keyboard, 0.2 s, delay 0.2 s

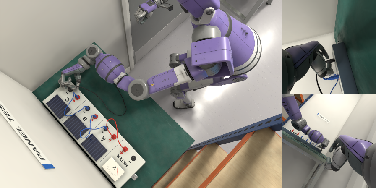R -22 1071 720, -56 57 -60, -39 -82 -42, 11, tips 18 29 106, 18 66 108, 6 44 74, -10 40 66. L -364 1062 344, -15 36 -92, 99 13 -11, 9, tips 16 -30 106, 18 -63 108, 7 -45 69, -10 -43 60. Base. Camera 1123, -1 96 29, 100 1 0

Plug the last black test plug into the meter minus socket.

L> d4 r13 w21 z2 middle 0 1 1 ring 0 1 2
